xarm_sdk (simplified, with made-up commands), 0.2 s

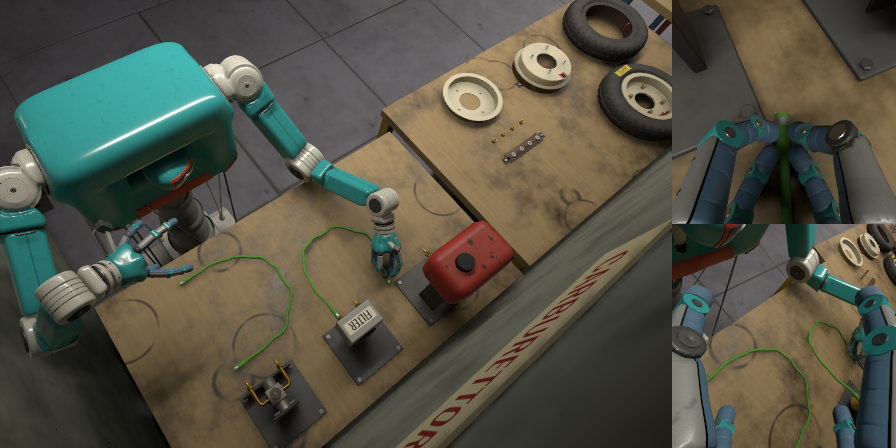R 321 -93 308, -24 79 -56, 97 23 -8, 126, tips 0 -73 123, 72 0 123, 0 72 123, -72 0 123. L 614 368 22, 67 -31 -68, 14 -84 53, 14, tips 0 13 122, 14 0 122, 0 -14 122, -13 0 122. Base. Camera 756 -68 1164, -28 32 -90, 61 79 9
right.set_servo_cartesian([321.2, -92.7, 308.2, -171.7, -55.5, 96.5])
right.set_gripper_position(850)
right.move_thumb(0.0, -72.5, 123.2)
right.move_index(72.4, 0.0, 123.3)
right.move_middle(0.0, 72.4, 123.3)
right.move_ring(-72.4, 0.0, 123.3)
left.set_servo_cartesian([614.1, 367.8, 22.4, 142.2, -30.8, 31.4])
left.set_gripper_position(97)
left.move_thumb(0.0, 13.4, 122.5)
left.move_index(13.9, 0.0, 121.7)
left.move_middle(0.0, -14.3, 122.3)
left.move_ring(-13.4, 0.0, 122.0)
base.move(0.0, 0.0, 0.0)

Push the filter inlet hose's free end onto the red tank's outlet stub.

right.set_servo_cartesian([320.9, -92.7, 308.2, -171.8, -55.5, 96.6])
left.set_servo_cartesian([613.4, 368.2, 20.5, 142.1, -30.8, 31.4])
left.set_gripper_position(68)
left.move_thumb(0.0, 10.4, 123.1)
left.move_index(11.6, 0.0, 122.9)
left.move_middle(0.0, -13.8, 122.9)
left.move_ring(-13.3, 0.0, 123.0)
